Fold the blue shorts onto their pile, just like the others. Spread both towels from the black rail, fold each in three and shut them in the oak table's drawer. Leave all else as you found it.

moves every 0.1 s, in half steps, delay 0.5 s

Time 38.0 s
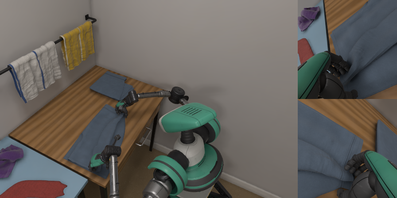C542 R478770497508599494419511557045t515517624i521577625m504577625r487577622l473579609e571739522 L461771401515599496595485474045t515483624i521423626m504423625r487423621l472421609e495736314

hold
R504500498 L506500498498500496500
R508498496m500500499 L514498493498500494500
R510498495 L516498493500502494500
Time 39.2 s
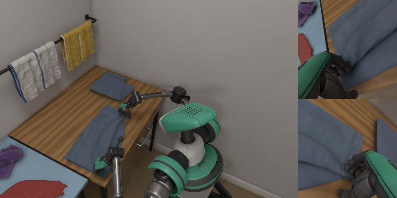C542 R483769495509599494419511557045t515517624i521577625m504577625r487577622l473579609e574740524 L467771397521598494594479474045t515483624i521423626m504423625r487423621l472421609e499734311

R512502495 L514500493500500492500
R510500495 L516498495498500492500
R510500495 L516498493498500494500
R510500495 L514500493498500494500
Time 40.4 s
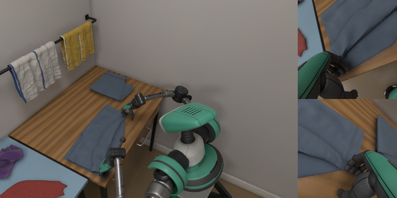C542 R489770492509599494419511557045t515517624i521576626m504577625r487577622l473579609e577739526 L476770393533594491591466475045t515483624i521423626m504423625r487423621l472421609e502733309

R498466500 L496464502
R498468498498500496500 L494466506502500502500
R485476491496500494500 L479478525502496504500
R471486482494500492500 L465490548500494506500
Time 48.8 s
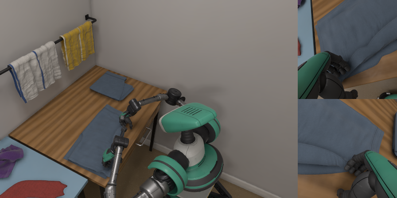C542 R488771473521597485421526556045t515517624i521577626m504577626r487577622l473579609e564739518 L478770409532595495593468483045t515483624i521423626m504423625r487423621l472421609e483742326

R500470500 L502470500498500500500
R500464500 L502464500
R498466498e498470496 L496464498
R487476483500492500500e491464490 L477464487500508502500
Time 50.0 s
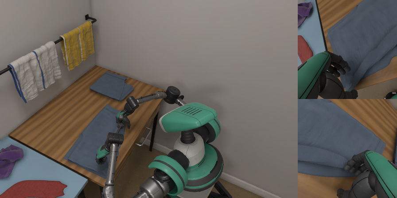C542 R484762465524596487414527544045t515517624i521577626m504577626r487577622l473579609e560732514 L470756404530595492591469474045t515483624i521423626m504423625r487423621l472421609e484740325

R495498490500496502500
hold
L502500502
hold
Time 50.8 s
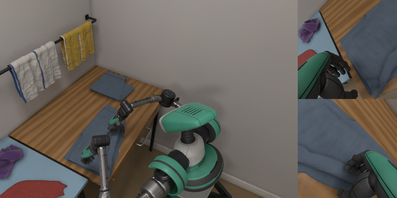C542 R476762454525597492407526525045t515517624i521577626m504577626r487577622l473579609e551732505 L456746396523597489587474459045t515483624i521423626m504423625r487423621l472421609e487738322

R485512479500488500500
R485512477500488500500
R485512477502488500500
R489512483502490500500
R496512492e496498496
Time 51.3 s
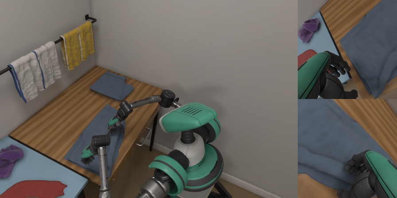C542 R475763452525597493406526523045t515517624i521577626m504577626r487577622l473579609e550733504 L456746396523597489588474459045t515483624i521423626m504423625r487423621l472421609e487738322

R500512498
R500510500
R500508500
R502510500
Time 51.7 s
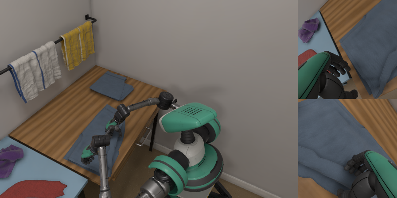C542 R472765448526596496405526514045t515517624i521577626m504577626r487577622l473579609e547734500 L456746396523597489588474459045t515483624i521423626m504423625r487423621l472421609e486738322

R502508500
hold
hold
R500500500
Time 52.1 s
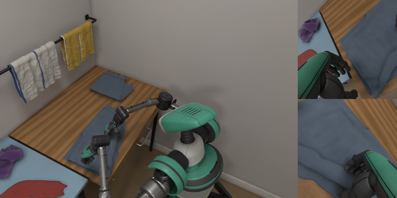C542 R471768447526596497404526513045t515517624i521577626m504577626r487577622l473579609e547734500 L456746396523597489588474459045t515483624i521423626m504423625r487423621l472421609e486739322

hold
R504502500
R508504498
R510504497
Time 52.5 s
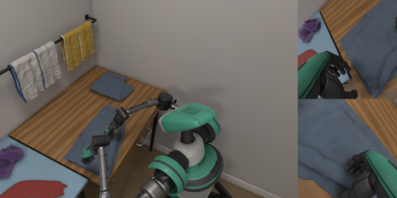C542 R471770447526597497404526513045t515517624i521577626m504577626r487577622l473579609e547735500 L456746396523597489588474459045t515483624i521423626m504423625r487423621l472421609e486738322

R506502500
R502502500m499500500
hold
Ri500500499
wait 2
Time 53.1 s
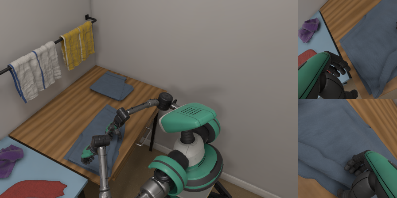C542 R472770446526597497404526513045t515517624i521577626m504577626r487577622l473579609e547735501 L456746396523597489588474459045t515483624i521423626m504423625r487423621l472421609e486738322

hold
Ri501500500m500501500
hold
R506500500
R512500499i500500501
R516500499
R518498497
R520498497i500499500
R520498497i500499500
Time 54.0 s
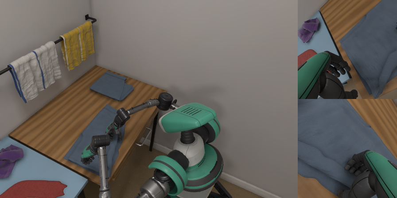C542 R472770446526597497404526513045t515517624i521577625m504577625r487577622l473579609e548735501 L456746396523597489588474459045t515483624i521423626m504423625r487423621l472421609e486738322

R518498497i500499500
R518498497m500499500
R518498497
R518500499
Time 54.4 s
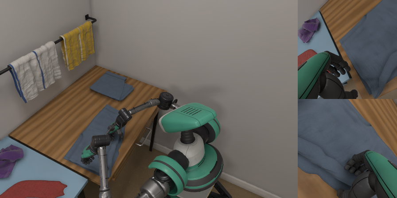C542 R475770446526597497404526513046t515517624i521578626m504577625r487577622l473579609e549736503 L456746396523597489588474459045t515483624i521423626m504423625r487423621l472421609e486738322

R518500497
R518498497
R518498497
R518500497
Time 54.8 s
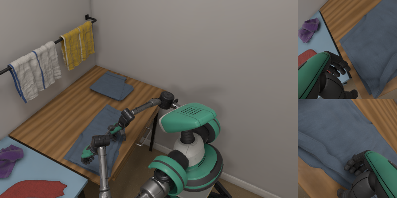C542 R479770445526597497404526513045t515517624i521577626m504577625r487577622l473579609e550736505 L456746396523597489588474459045t515483624i521423626m504423625r487423621l472421609e486738322

R518502499
R520500497i500500499
R518498497
R518498497m500501500
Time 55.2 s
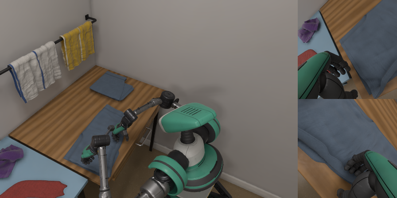C542 R483770445526597497404526513045t515517624i521576626m504577625r487577622l473579609e552736506 L456746396523597489588474459045t515483624i521423626m504423625r487423621l472421609e486738322

R518498499
R518498497
R518500497i500500501
R518502497
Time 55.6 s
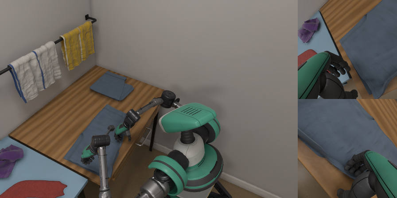C542 R487770445526597497404526513045t515517624i521576625m504576625r487577622l473579609e553737508 L456746396523597489588474459045t515483624i521423626m504423625r487423621l472421609e486738322

R518502499m500499500
R518500499
R514500497
R508498498
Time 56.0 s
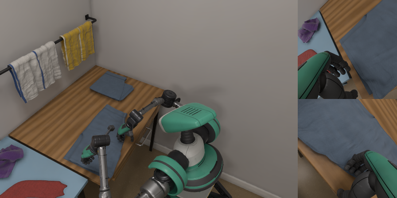C542 R491770444526597497404526513045t515517624i521577625m504577625r487577622l473579609e554737509 L456746396523597489588474459045t515483624i521423626m504423625r487423621l472421609e486738322

hold
hold
R500500500
hold
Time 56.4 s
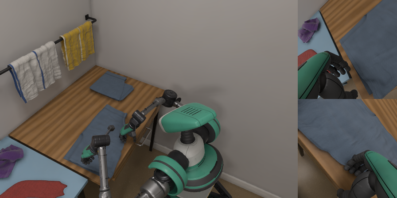C542 R494770444526597497404526513045t515517624i521576626m504577625r487577622l473579609e556737511 L456746396523597489588474459045t515483624i521423626m504423625r487423621l472421609e486738322

R500492500500496502500t500495500i500505500m500506500r500506500l500504500 L492498508500508500500t500506500i500494500m500495500r500494500l501496500
R500480500500490502500t500489500i500511500m500511500r500511500l500511500 L481494525502520504500t500511500i500489500m500489500r500489500l500489500
R500470500498486504500t500489500i500511500m500511500r500511500l500509500 L474494535504528506500t500511500i500489500m500489500r500489500l500489500
R500468500498484504500m500507500l501504500 L472492540504532506500
R502468500500484504500l500501500 L470492538504532508500e479504527
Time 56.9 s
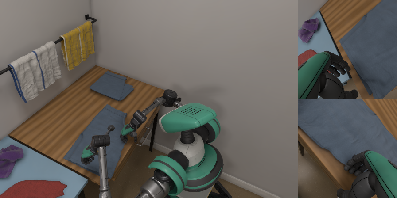C542 R495770444526597497404526513045t515517624i521577626m504576625r487577622l473579609e556737511 L456746396523597489588474459045t515483624i521423626m504423625r487423621l472421609e486738322

R500468500500484506500l500502499 L470492538504532508500
R496474498498480506500t500499500 L474496541504532506500
R486486497496474504500 L481506547506534504500
R478492497496470504500 L485510551506534502500
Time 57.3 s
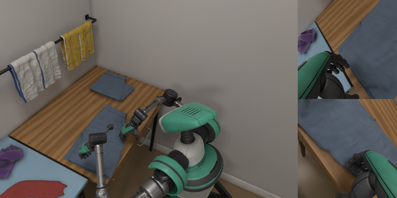C542 R495765444524597498403524505066t515506624i521587626m504587625r487588622l472589609e556736511 L451745401519597488581477446067t515494624i521412626m504412625r487411621l472409609e483740326

R478494495496468506500 L485510551506536502500
R478494495494468506500 L485508553506536502500
R478494497494468504500 L487510553506536502500
R478494497496470504500 L487510553506536502500
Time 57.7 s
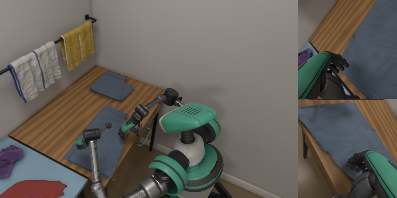C542 R495760443520598501402520491069t515504624i521589626m504589625r487589622l473588609e557735512 L445744410512598487566482427070t515495624i521411626m504411625r487410621l473410609e478741333

R478494497496470506500 L485510551506534502500
R478494495494468506500e494506494 L485510551506534502500
R478494497494468506500 L485510551506536502500
R478494497494468506500 L485510551506536502500
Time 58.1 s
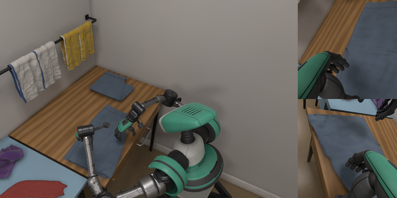C542 R489758443516599503407516468070t515504624i521589626m504589625r487589622l473588609e556737512 L442746421508599488544486411070t515495624i521411626m504411625r487410621l473410609e473744341

R478494497496468504500 L485510551506536502500
R478494495496468504500 L487510551506536502500
R478492495494468506500 L485508551506534502500
R478492497494468506500 L485510551504534502500
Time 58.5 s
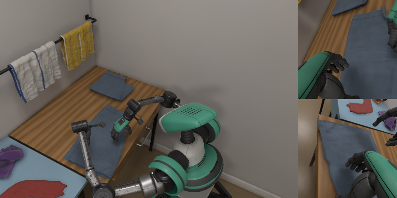C542 R484757442511599503416511446070t515504624i521589626m504589625r487589622l473588609e555739510 L438749433505599491519490402070t515495624i521411626m504411625r487410621l473410609e470746352

R478492499496468506500 L485510551504536502500
R478494497496468506500 L485510551506536502500
R478494495494468506500 L485510551506536502500
R482494497496476504500 L488508539504528502500
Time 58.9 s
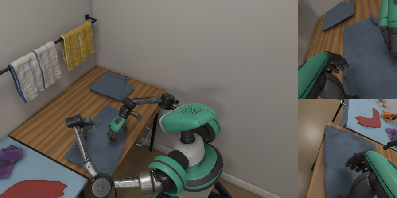C542 R479756441507600503431506428070t515504624i521589626m504589625r487589622l473588609e552741507 L435751444502600495491495401070t515495624i521411626m504411625r487410621l473410609e468747364

R492498498498488502500 L495502518
hold
R502498500
hold
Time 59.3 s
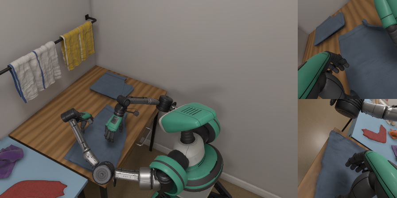C542 R474754441502600501450501413070t515504624i521589626m504589625r487589622l473588609e549742503 L431753455501600498465498406070t515495624i521411626m504411625r487410621l473410609e467744379

hold
R502524500 L504526502e497514486
R504548498502502500500 L506550502e499530476
R504560498 L508564502
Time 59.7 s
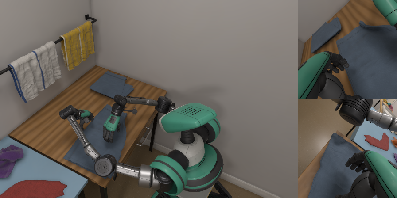C542 R472754440500600499458500409070t515504624i521589626m504589625r487589622l473588609e546742500 L430754459500600499457499410070t515495624i521411626m504411625r487410621l473410609e468741386

R504554498e511524511 L506558502
R504542500 L504544502
R504526500 L502528500502500502500
R502522498 L502522500
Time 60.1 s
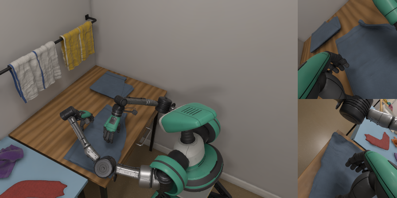C542 R472757440500600500457500410070t515504624i521589626m504589625r487589622l473588609e547743500 L431758459500600499457499410070t515495624i521411626m504411625r487410621l473410609e468742385

R500520500 L502518500
R500512500 L500512500
R502502500
hold
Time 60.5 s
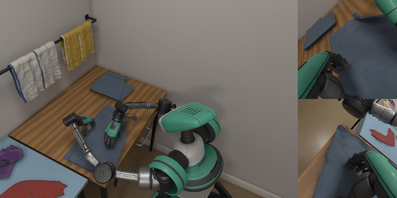C542 R473767440500600500457500410070t515504624i521589626m504589625r487589622l473588609e549749502 L431769460500600499457499410070t515495624i521411626m504411625r487410621l473410609e468750381

hold
hold
hold
R500502500 L500500500
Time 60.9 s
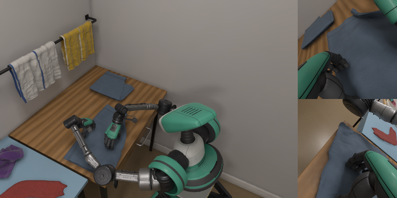C542 R473771440500600500457500410070t515504624i521589626m504589625r487589622l473588609e550751503 L431772460500600500457500410070t515495624i521411626m504411625r487410621l473410609e468752380

R500504500 L502502500
R500506500 L502506500
R502506500 L500508500
R502508500 L500508500
R500508500 L500508500
R500508500 L500506498
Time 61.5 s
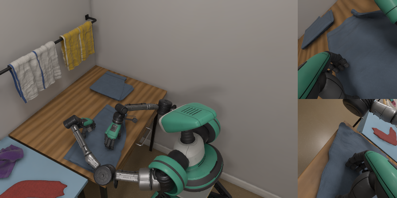C542 R473771440500600500457500410070t515504624i521589626m504589625r487589622l473588609e550751503 L431772460500600500457500410070t515495624i521411626m504411625r487410621l473410609e468752380

R500508500i500501500 L500506498
L500508500
Ri500501499 L500508500
L500508500
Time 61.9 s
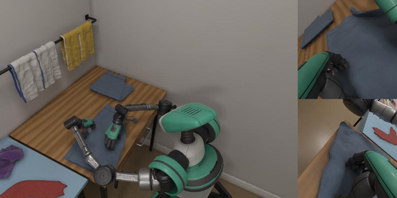C542 R473772440500600500457500410070t515504624i521589626m504589625r487589622l473588609e550752503 L432774460500600500457500410070t515495624i521411626m504411625r487410621l473410609e468753380

hold
Ri500501500m501501501
hold
Rt501501500 Lm501499501
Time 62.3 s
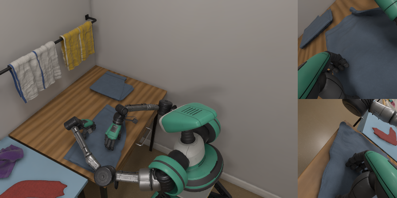C542 R473772440499600499457499410070t515504624i521589626m504589625r487589622l473588609e550752503 L432775460499600500457500410070t515496624i521411626m504411625r487410621l473410609e468754379

Ri500501501
Rm500501502
Rt500505500i500495500m500495501r500495500l499498500 Lt500494500i500504499m500505500r500505500l500504500
Ri500497500l499498500 Li500504500l500504500
R500508500500500498500t500505500i500496500m500495500r500495500l499499499 L498508498500500498500t500494500i500505500m500505500r500505500l499502500
Rt500505500i500495500m500495500r500495500l499502498 L498508498t500494500i500506500m500505500r500505500l499498499
R500508502500500500500t500505500m500495500r500495500 L498510498500500498500m500505500r500505500l499497498
Rt500505500i500496500m500495500r500495500 Lt501494500i500505500m500505500r500505500l499495498
Rt500505500i500495500m500495500r500495500l500497500 L498508500i500505500m500505500r500505500l499492498
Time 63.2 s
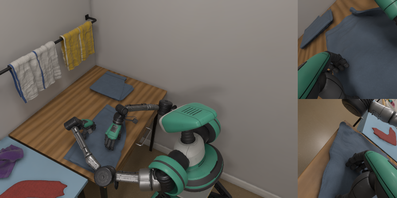C542 R473772440499600499457499410068t515505624i521588626m504589625r487588622l473586610e550752503 L432775460499600501457501410069t515495624i521412625m504412625r487411621l473412610e468754379

Rt500505500i500495500m500495500r500495500l500494500 Lt501494500i500505500m500505500r500505500
Rt500505500i500495500m500495500r500495500 L498510500t501494500i500505500m500505500r500505500
R500508502i500495500m500495500r500495500l500495500 Li500505500m500505500r500505500
Rt500505500i500495500m500495500r500494500l500495500 Lt500494500i500505500m500505500r500505500
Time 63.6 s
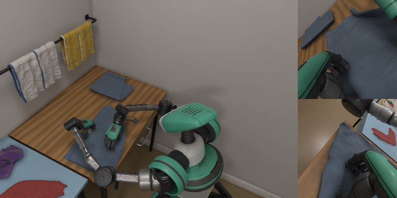C542 R473772440498600498457498410059t515510624i521584625m504585625r487581622l473584610e550753503 L432775460500600502457502410060t514491624i521417625m504417625r487418621l473418611e468754379

Ri500495500m500495500r500494500l500495500 Li500505500m500505500r500505500
Rt501505500i500494500m500495500r500494500l500495500 Li500505500m500505500r500505500
Rt501505500i500494500m500495500r500494500l500495500 Lt501495500i500505500m500505500r500505500
Rt501505500i500494500m500495500r500494500l500495500 Li500505500m500505500r500505500
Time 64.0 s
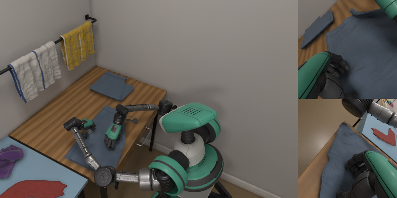C542 R473772440498600498457498410052t515513624i521580626m504580625r487575622l472579609e551753504 L432775460500600502457502410053t515489624i521421625m504421625r487425621l472410609e468754379

R498510502t501506500i500494500m500495500r500494500l500495500 Lt501495500i500505500m500505500r500505500
Rt500506500i500493500m500495501r500494500l500495500 L498508498t501495500i500506500m500505500r500505500
R498508502t500506499i500493499m500495500r500494499l500495500 Li500506500m500505500r500505500
Rt500507500i500492499m500495500r500493499l500495500 L498510500t500495500i500506500m500505500r500505500
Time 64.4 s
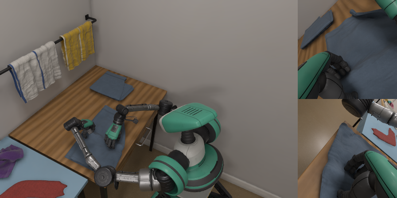C542 R473772440498600498457498410045t514515624i521575626m504576625r487567622l472573609e551753504 L432775460500600502457502410046t514486624i521425625m504426625r487431621l472410609e468754379

Rt500506500i500493500m500495500r500494499l500495500 Lt500495501i500507500m500505500r500505500
Rt500506500i500495500m500495500r500494500l500495500 Lt500495500i500507499m500506499r500505500
Rt501507500i500494500m500495500r501494500l500495500 Lt500494500i500508499m500506500r500506500
Rt501508499i500493499m500495500r501494500l501495500 Lt501493499i500508499m500505500r500506500
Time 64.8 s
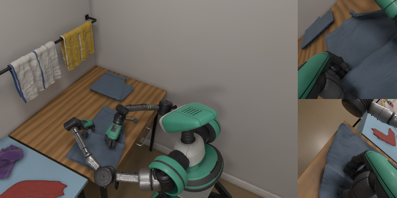C542 R473772440498600498457498410036t515519625i521570626m504570625r487561622l472567609e551753504 L432775460500600502457502410038t515484624i521430626m504431625r487437622l472410609e468754379

Rt501508499i500493499m500495500r500494499l501495500 Lt501493500m500505500r500506500
Rt500508499i500493499m500495500r500495499l500495500 Lt500493500i500507500m500505500r500506500
Ri500494500m500495500l500495500 Lt500493500i500507500m500505500
Rt501502500i500494500m500495500l500495500 Lt500492499i500508499m500505500r500503499
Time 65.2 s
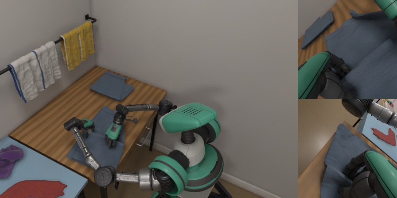C542 R473772440498600498457498410024t514524625i521562626m504564625r487555622l472560609e550753504 L432775460501600502457502410030t514481625i521436626m504437625r487443622l472410609e468754379

Ri500493499m500495500 Lt500492499i500509498m500506499
Ri500498499m500495500 L496510498t500492500i500504499m500506500
R500510502i500499499m500494500 Lt500497500m500506500
R500510502t500506499i500498499m500498499 L496512498t500494499i499504499m500502499
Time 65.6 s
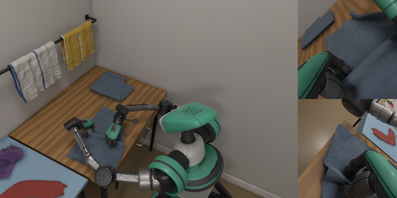C542 R473772440498600498457498410013t514529625i521557626m504557625r487549622l472554609e550753504 L432775460501600502457502410020t515477625i521441626m504443625r487450622l472410609e468754379

Rt502520495i499489496m501496497 L496512498t502480495i499512496m500505497
Rt504532489i498483493m501493496 Lt503468488i498519492m501509495l501501500
Rt505540482i498479490m501490495 Lt504461483i498523490m501511494
Ll500502500
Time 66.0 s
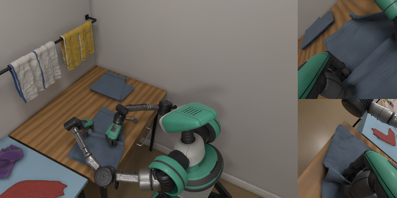C542 R473772440498600498457498410009t515528625i521552626m504552626r487548622l472549609e550753503 L432775460501600502457502410012t515474625i522446626m504448626r487453622l472410609e468754379

R500510502t505537483m501490495 Li497521490l500502501
Ri497479489 Lt503465484i498522490m502510495l500502501
R498502502 L494504498t504464484m502511495
R498490502t505537483i497478489m502489495 L496490498l501499500
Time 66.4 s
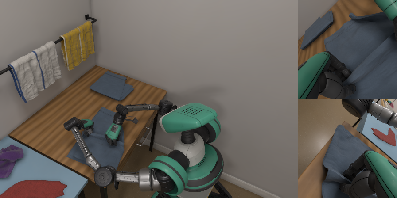C542 R473772440498600498457498410004t514531625i522549625m504550625r487548622l472549609e550753503 L432775460501600502457502410006t516470625i522449626m504450626r487453622l472410609e468754379

R498478502 L496478500i497522489m503511495
R500468500t505536483m502489494 L498468500t503463483
R502464500t505536483m502488494 L500466500i497523489m503511494
R502466500 L502466500
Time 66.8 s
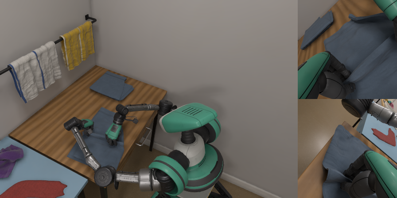C542 R473772440498600498457498410002t514533624i521550626m503550625r487548622l472549609e550753503 L432775460501600502457502410003t516468624i521449626m503450625r487452622l472412610e468754379

R500468500 L500468500m501512494
R500468500t505537483 L500468500
R500466500 L500468500
R500466498t505537482 L500468500
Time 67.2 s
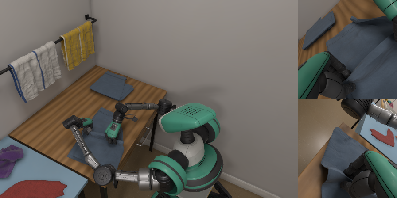C542 R472768440499600499457498410001t514534624i522551626m502550626r487549622l472549609e549751503 L431771460501600501457501410003t517468624i522449626m502451626r487453622l472412610e468752380

R500476498 L502474500
R500488500 L502486500
hold
hold
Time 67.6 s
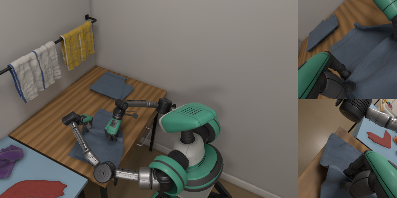C542 R473761440499600499457498410001t514534624i522551626m502550626r487548622l472549609e548747502 L431764460501600501457501410003t518468625i521449626m508451626r487453621l472412610e468748382

hold
hold
R502494500e502490502 L500494498
R504480498e506476498 L502478498502500502500e506476496
